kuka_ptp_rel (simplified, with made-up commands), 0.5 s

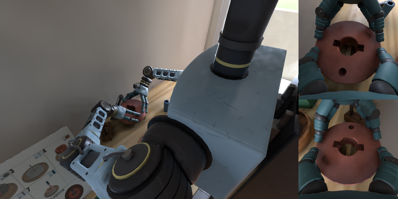R joints 26 30 -26 66 85 -78 0, 503 -175 72, 1 74 -68, 100 -2 -1, 112, tips 19 -75 126, 19 75 126, -19 78 124, -19 -78 124. L joints 53 8 -81 55 98 -43 28, 503 -115 72, 1 -70 -71, -100 -3 1, 112, tips 19 73 127, 19 -74 127, -19 -77 125, -19 77 125. Torso joints 769. Base. Camera 23 297 737, 45 -58 -68, -81 -59 -3

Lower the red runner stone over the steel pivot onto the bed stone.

R: PTP_REL {A1 -0.41, A2 0.70, A3 0.24, A4 2.30, A5 0.04, A6 -0.35, A7 1.70}
R: SET_middle({middle_x 0.0, middle_y -5.8, middle_z 1.2})
R: SET_ring({ring_x 0.0, ring_y 4.5, ring_z 0.0})
L: PTP_REL {A1 0.78, A2 1.65, A3 -0.46, A4 3.30, A5 -0.96, A6 -0.02, A7 2.69}
L: SET_middle({middle_x 0.0, middle_y 4.6, middle_z 1.1})
L: SET_ring({ring_x 0.0, ring_y -4.6, ring_z 0.1})
